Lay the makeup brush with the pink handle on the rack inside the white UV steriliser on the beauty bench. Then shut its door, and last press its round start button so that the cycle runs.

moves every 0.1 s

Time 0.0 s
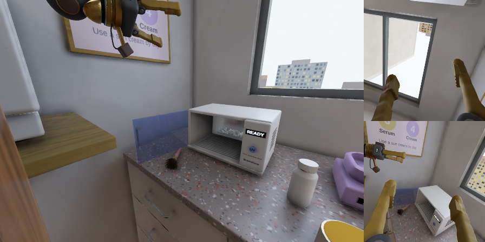C516 R540464295473507596596505527100e599445184 L492465358583506556447543573100e468406279

R499500498 L499499498
R498500499 L498501499
R498505499e503515504 L498506499e509512508
R498513499e503522504 L498514499e509520509
R498522499e503530504 L498522499e509527509
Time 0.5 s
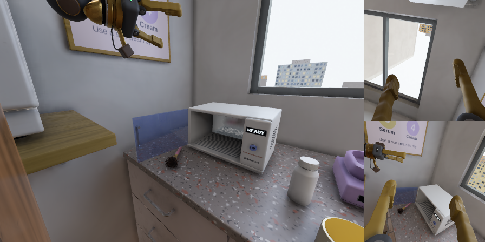C516 R540464295473507596596505527100e600445183 L492466358583507556447543574100e468406280

R498528499e505537505 L498528499e510532512
R498530499e505539505 L498530499e510533513
R498528499e504537505 L498529499e510533511
R498526499e503535504 L498527499e509532509
R498525499e503535504 L497526499e509532508
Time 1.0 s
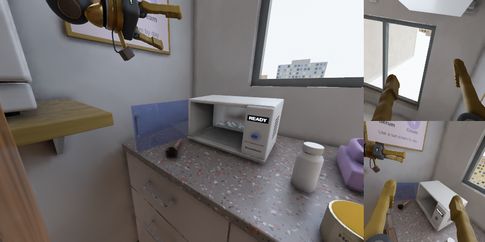C516 R540466295473507596596505527100e600446184 L492467358583507556447543574100e468406281

R498525499e503535503 L497526499e509532508
R498525499e503534503 L498525499e509532507
R498526499e503535503 L498526499e509532508
R498525499e503534503 L498525499e509532507
R498526499e503534503 L498526499e509532507
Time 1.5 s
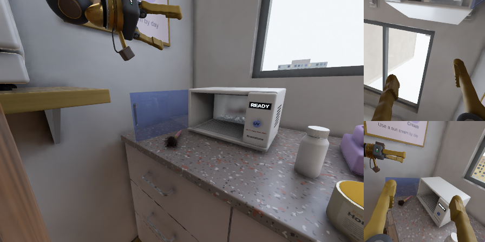C516 R540466295473507596596505527100e601446184 L492467358583507556447543574100e468406281

R498525499e503534503 L498526499e509532507
R499524499e502533502 L498524499e509531506
R499519499e501529501 L498519499e509530502
R499512499e501522501 L498512499e509523502
hold
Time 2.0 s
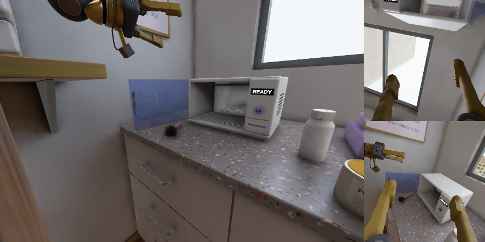C516 R540464295473507596596505527100e600445184 L492465358583507556447543573100e468406280

hold
hold
L499500500499499499460
L499503504491494495460e524510507
L500507509482488490460e529511503
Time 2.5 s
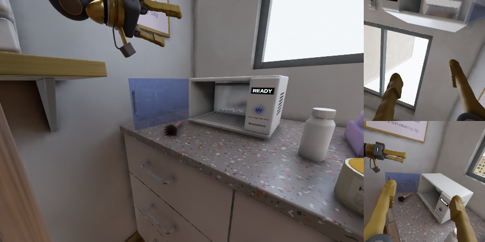C516 R540464295473507596596505527100e600446184 L492466359581507558446548569078e470407280

L501511514474482484460e527509499
L502514516469478480467e520506495
L501517516467475478500e516504493
L501520515467474476500e515504493
L501523513467473475500
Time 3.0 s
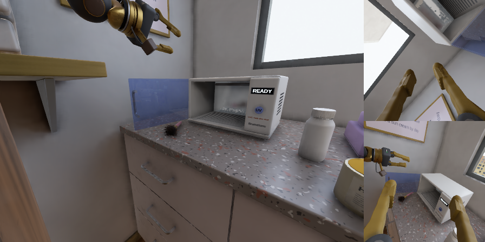C516 R540464295473507596596505527100e600446184 L494473366563515577452585522035e475407275

L501526512468473474500
L501529509470472473500
L501533505471472472500
L501537502473471471500e518510512
L500540500474470471500e517511517
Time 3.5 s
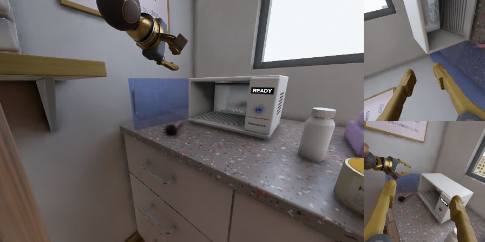C516 R540464295473507596596505527100e600446184 L495486370538530587492595471035e478408274

L500543499476470470500
L499546498477470470500
L499550497479469469500
L497553497480469468500
L496555497481468468500
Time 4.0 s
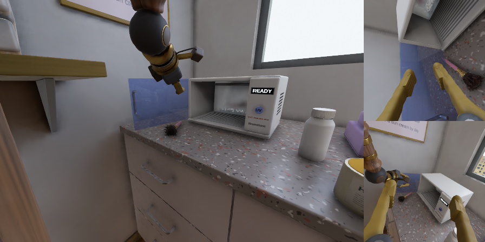C516 R540464295473507596596505527100e600446184 L495506369517546587549573453035e483413282

L495557498481468468500e518529542
L493558500482468468500
L491558501483469468500
L490552503485472471500
L490543504488477476500
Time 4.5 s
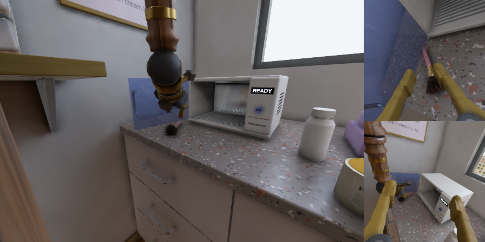C516 R540464295473507596596505527100e600446184 L493530370504562579591531471035e482422300

L493527503492486485500
hold
hold
hold
L498499499500500500500
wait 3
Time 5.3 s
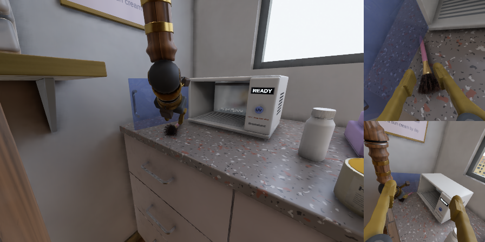C516 R540464295473507596596505527100e600446184 L492535371503566575595521478035e478425308

L496499498
hold
hold
L497499499
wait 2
L499508508
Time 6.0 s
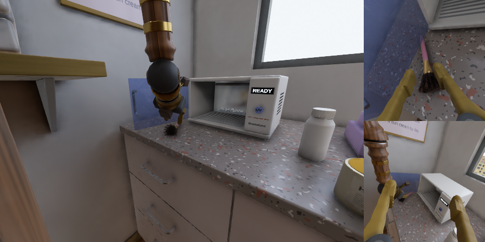C516 R540464295473507596596505527100e600446184 L491535370503566575595521478035e478425308

L500517516
L500521520
L499520519
L499516516
L499513514
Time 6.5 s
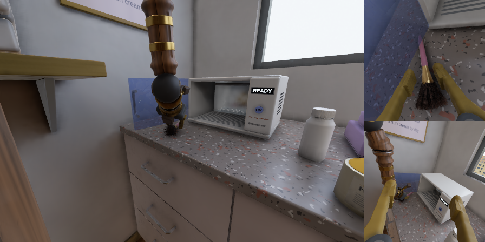C516 R540464295473507596596505527100e600446184 L492542377503566575595521478035e479432314

L499509509
L498505504
hold
hold
hold
L498500500500500500466
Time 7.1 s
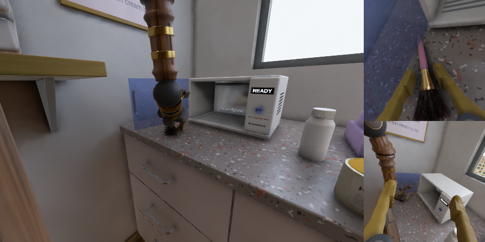C516 R540464295473507596596505527100e600446184 L492545380503566575595521478035e479435317

hold
L498499499
hold
hold
hold
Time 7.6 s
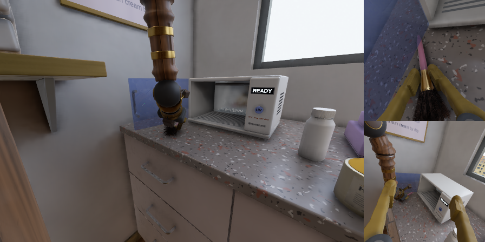C516 R540464295473507596596505527100e600446184 L492545380503566575595521478015e479435317

L502498495
L507497487
L514492478
L518485472
L518477472
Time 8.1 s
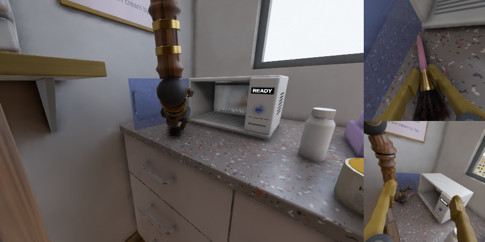C516 R540464295473507596596505527100e600446184 L496543374503566575595521478015e483433312

L515470476
L509471483
L504480491
hold
hold
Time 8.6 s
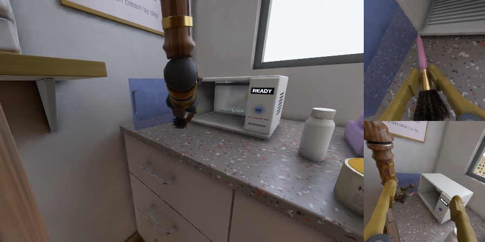C516 R540464295473507596596505527100e600446184 L501533368503566575595521478015e486425301

L498499499
hold
L500499500
L513498509500501498500
L529497519500503495500e512516508
L545497529500505493500e515521512
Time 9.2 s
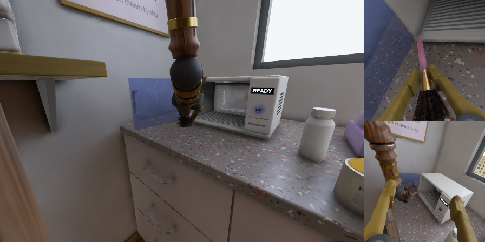C516 R540464295473507596596505527100e600446184 L507533372507566575595518476015e487425302

L554498534499506492500e519526514
L559499537499506491500e523532515
L560502537498506491500e526537515
L557505535498506492500e528542515
L551508533498505493500
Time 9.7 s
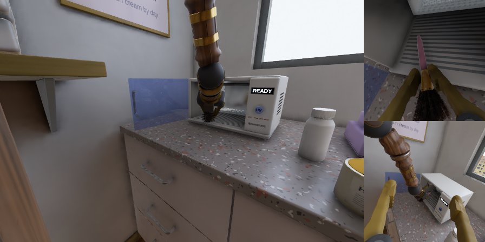C516 R540464295473507596596505527100e600446184 L531534387519566573595507469015e492434306

L542510528498504494500
L533510525498503495500
L522509520
L512508516
L505507512
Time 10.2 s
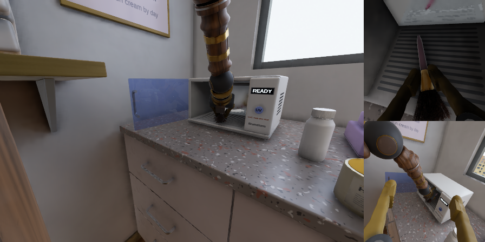C516 R540464295473507596596505527100e600446184 L544538397525566570594501465015e499446309

L501506511500500499500
L498505507
hold
hold
L492500499
hold
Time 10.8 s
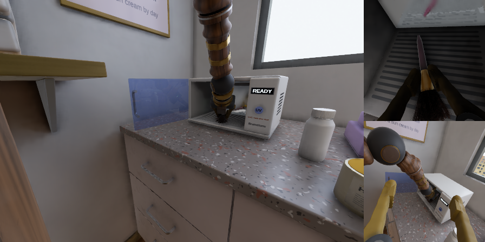C516 R540464295473507596596505527100e600446184 L546539400526566570594500465015e501450310

hold
L491500499500499500540
L492499499500499500540
L492499498500499500540
L492498497500500500530
L489496491
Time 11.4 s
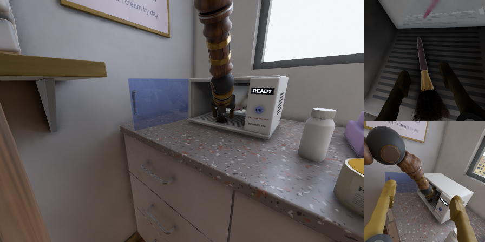C516 R540464295473507596596505527100e600446184 L546539400526566570594500465056e501449310

L486492485
L481488478
L477484472
L470480466
L465476461501500500500
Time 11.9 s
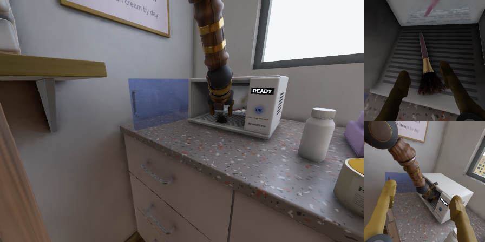C516 R540464295473507596596505527100e600446184 L541533391527566570593500465056e493438309

L465476462
L470480467
L480487478
L488494489
hold
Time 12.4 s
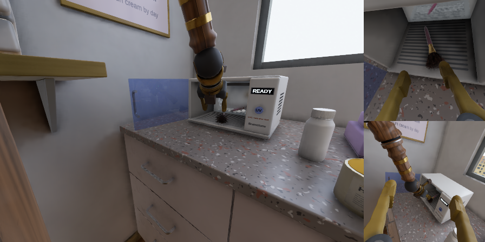C516 R540464295473507596596505527100e600446184 L531526379527566571593500464056e483427306

hold
hold
hold
L487486500497498501460
L476472502494497502460
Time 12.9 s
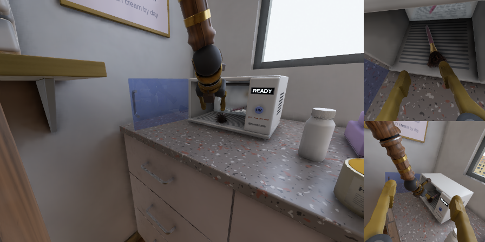C516 R540464295473507596596505527100e600446184 L529524379526567570594500465051e483426305

L465457503491495503460
L459449504490494503460
L457445506489494503476
L455443507489493503500
L452444510489493503500
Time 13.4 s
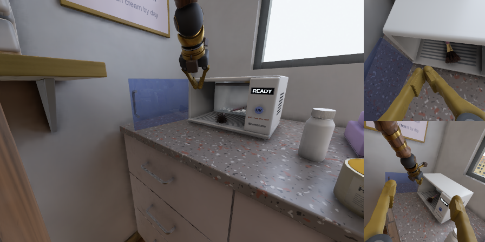C516 R540464295473507596596505527100e600446184 L513504382518578560596499472000e485416288

L449448513490492503500
L446454518490492503500
L443462522490491503500e506514523
L440474526490491503500e499516537
L438487528491492503500e493518546
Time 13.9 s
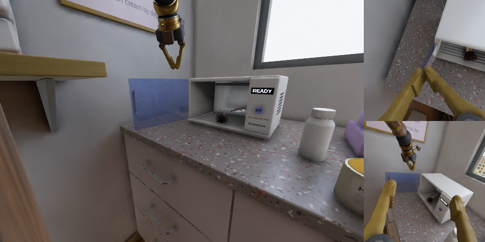C516 R540464295473507596596505527100e600446184 L491487391509586550599499483000e485416287

L438505526491492502500e488520551
L440521521491492501500e487523551
L451539510492492501500
L463550499493493501500
L479548488495495501500
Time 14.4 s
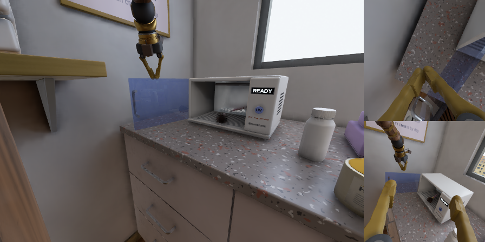C516 R540464295473507596596505527100e600446184 L471500396503592539600499494000e478420301

L492537481497497501500
L504522474499500500500
L512510468501503500500
L520502461503508500500
L524499455505512500500
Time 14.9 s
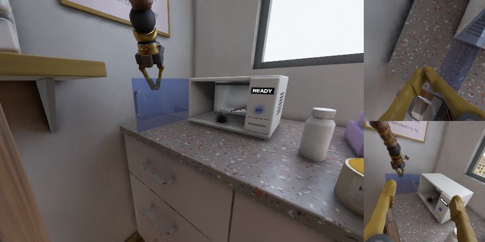C516 R540464295473507596596505527100e600446184 L474508385504592540600500490000e478418298

L530498453506514499500
L535498455506515499500e504490474
L541498461505515498500e507494478
L545499466505515498500
L549499472505515498500
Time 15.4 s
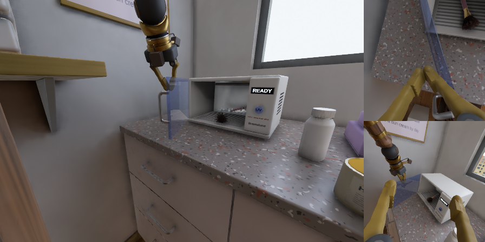C516 R540464295473507596596505527100e600446184 L491507369514588545595500470000e474410284

L552499477505515498500
L555499483506515497500
L556499488506515497500
L556499495505515496500
L555498500505515496500
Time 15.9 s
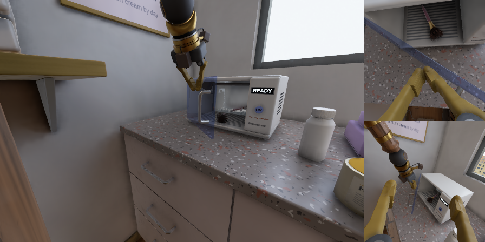C516 R540464295473507596596505527100e600446184 L514507364527584548587500450000e475409282

L550498505504513497500
L543499508504511497500
L534499509503509497500
L526499509503507497500
L520499509502506498500
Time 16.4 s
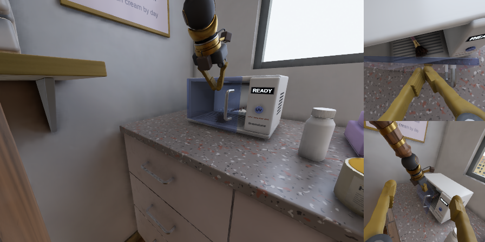C516 R540464295473507596596505527100e600446184 L531507367537580547579500438000e477412288

L516498508502505498500
L514499507501504499500
L513499507501504499500
L509499505501503499500
hold
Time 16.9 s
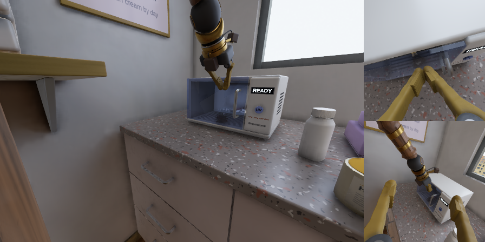C516 R540464295473507596596505527100e600446184 L537507370540579546575500434000e479415292

hold
hold
L488499485
L480502471
L484509456502499499500
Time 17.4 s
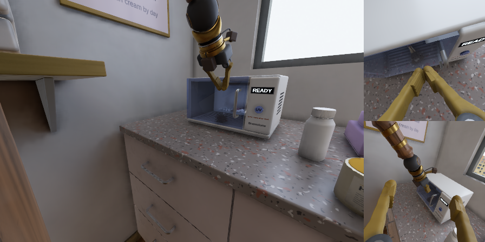C516 R540464295473507596596505527100e600446184 L534507365541579546575500434000e475413291

L498518449503498499500
L518528451504498498500e519512509
L534533458504499497500e532523519
L545535471504499495500e541533527
L550533484505500494500e547540528
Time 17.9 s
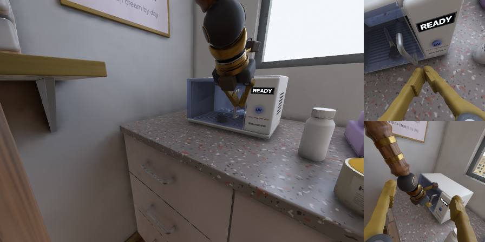C516 R540464295473507596596505527100e600446184 L545519349543574551576501435000e477415294

L546526497504500495500e545539522
L537518506
L525508511
L516503512
L510500511
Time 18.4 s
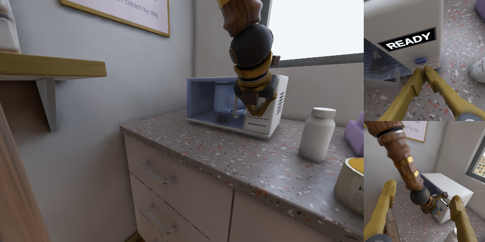C516 R540464295473507596596505527100e600446184 L558525352545571553576500435000e488424299

L507500510501500499500
L504499507
hold
hold
hold
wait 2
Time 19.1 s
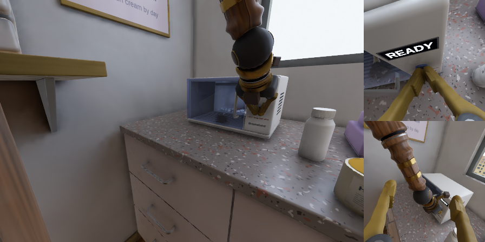C516 R540464295473507596596505527100e600446184 L560525354546571554576500435000e489426300

L500499503
L502499505
L502500505
hold
hold
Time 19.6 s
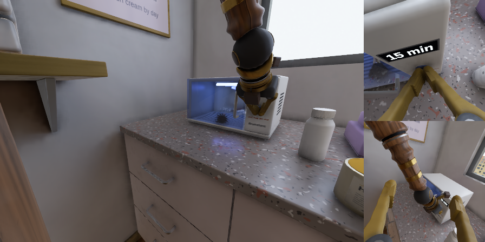C516 R540464295473507596596505527100e600446184 L560525354546571554576500435000e490426300

hold
R500500499 L499500500500500500500
hold
hold
L499500500
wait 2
R499499500 L489497489
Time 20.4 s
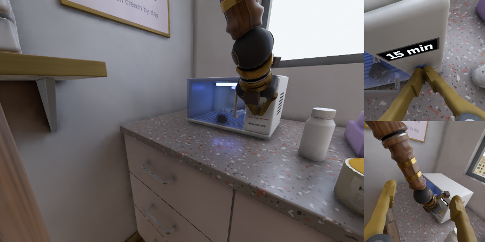C516 R540464295473507596596505527100e600446184 L560525354546571553576500435000e490426300

L478493477
L466482466
L460472462500499500540
L462468464500499500540
L468471469500500500540
